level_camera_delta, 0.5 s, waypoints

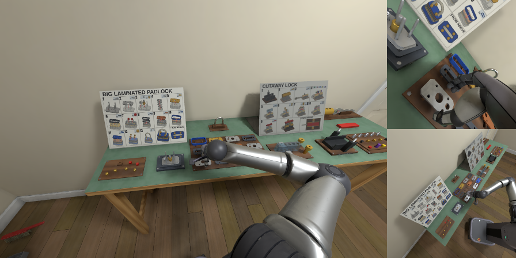R 53 509 384, 0 100 0, -12 0 99, 49, tips 13 8 104, 20 70 106, 6 70 105, -8 34 55. Base. Head -32 40. Camera 542, 0 64 77, 100 0 0

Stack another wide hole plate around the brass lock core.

R500514500500500500489t500506500i500496500m500495500r500500500 B500500500 E501500
